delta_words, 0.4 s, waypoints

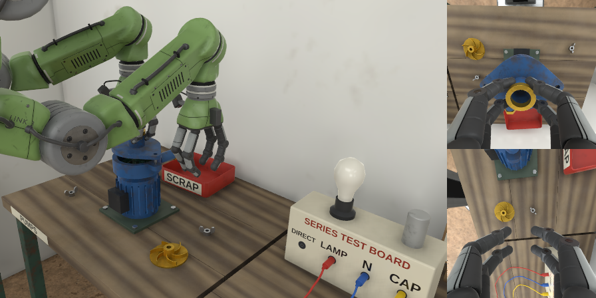R -36 364 770, 0 100 0, 71 0 70, 31, tips 19 -24 146, 18 24 147, -18 24 147, -18 -24 146. L -202 359 915, 0 100 0, -75 0 66, 14, tips 20 13 145, 18 -17 145, -18 -19 146, -18 17 146. Base. Camera 576, 1 39 92, 100 -4 0

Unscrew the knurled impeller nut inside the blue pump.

R left 1 near 1 open 1t500500500i500500500m500500500r500500500 L up 29 near 1 tipaway 0 close 14t498468479i500547465m500549465r500452464 B500500500
